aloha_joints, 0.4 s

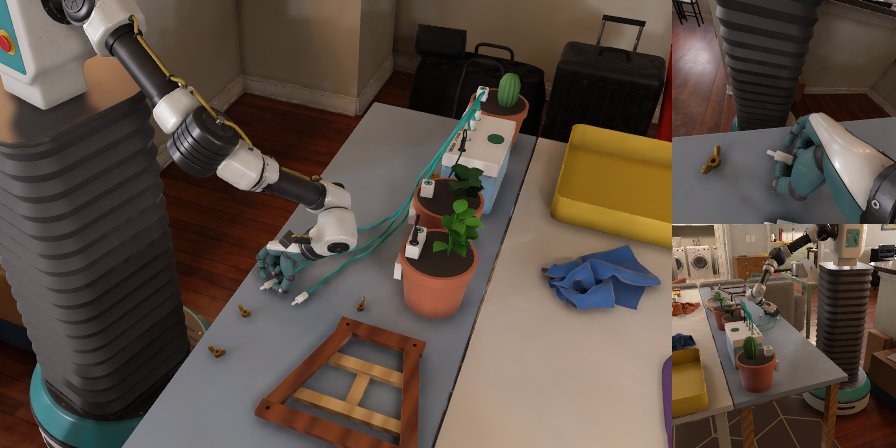R joints -26 61 64 107 -87 -105, 53 -525 800, -41 12 -91, 28 96 0, 15, tips 17 26 107, 18 68 107, 7 44 74, -10 40 66, -22 39 60. Torso joints 451. Base. Camera -732 -1262 1844, 63 45 -63, 60 -80 2
[-0.461, 1.058, 1.109, 1.861, -1.513, -1.840, 0.15, 0.017, 0.026, 0.107, 0.018, 0.068, 0.107, 0.007, 0.044, 0.074, -0.010, 0.040, 0.066, -0.022, 0.039, 0.060, 0.451, 0.000, 0.000, 0.000]

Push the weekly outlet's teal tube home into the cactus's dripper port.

[-0.408, 1.030, 1.061, 1.816, -1.545, -1.853, 0.15, 0.017, 0.026, 0.107, 0.018, 0.068, 0.107, 0.007, 0.044, 0.074, -0.010, 0.040, 0.065, -0.021, 0.039, 0.059, 0.451, 0.000, 0.000, 0.000]
